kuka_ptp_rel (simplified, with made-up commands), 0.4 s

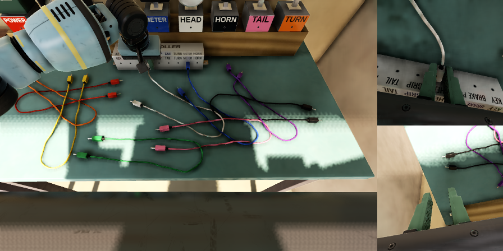R joints 133 84 -84 123 90 -91 39, 437 -411 211, 31 0 -95, 1 100 0, 27. L joints 108 23 -83 75 65 -78 52, 665 137 39, 31 0 -95, 0 100 -1, 13. Torso joints 374. Base. Head 0 60. Camera 193 0 458, 50 0 -87, 0 -100 0

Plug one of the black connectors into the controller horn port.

L: PTP_REL {A1 -0.05, A2 0.17, A3 -0.03, A4 0.40, A5 -0.16, A6 0.05, A7 0.31}
L: GRIP(26.2)
